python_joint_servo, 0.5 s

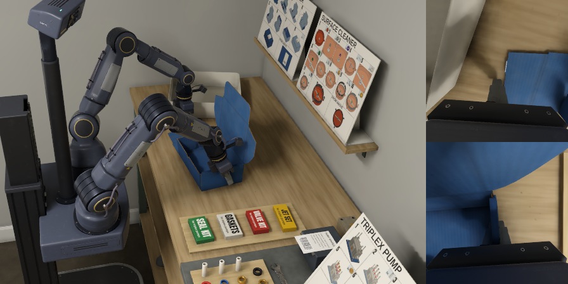R joints -18 37 0 100 -44 34 43, 542 -86 884, 37 4 -93, 10 -99 0, 9. L joints -6 29 -26 94 -8 54 -6, 474 337 885, 0 0 -100, 10 -99 0, 0. Torso joints 460. Base. Camera -1 -1622 2102, 25 80 -54, 96 -27 4
right.servo_j([-0.313, 0.650, 0.000, 1.745, -0.763, 0.589, 0.750])
right.gripper.move(0.009)
left.servo_j([-0.109, 0.513, -0.456, 1.637, -0.145, 0.940, -0.101])
left.gripper.move(0.000)
torso.move(0.460)
base.move(0.000, 0.000, 0.000)

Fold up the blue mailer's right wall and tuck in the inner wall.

right.servo_j([-0.315, 0.665, -0.013, 1.751, -0.774, 0.567, 0.764])
right.gripper.move(0.008)
left.servo_j([-0.109, 0.514, -0.456, 1.636, -0.145, 0.940, -0.101])
